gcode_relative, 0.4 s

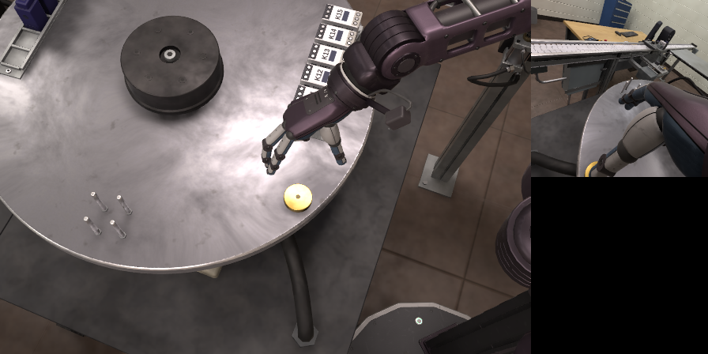R 238 -403 204, 13 28 -95, 96 -29 4, 81, tips 13 -11 103, 20 89 104, 5 90 105, -8 34 56, -18 32 50. Camera 419 -124 892, -16 -37 -91, -92 39 0

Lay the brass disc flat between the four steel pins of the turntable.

G91 G1 X-13.3 Y-15.2 Z-27.8 A10.7 B-4.5 C-11.1 S80.6
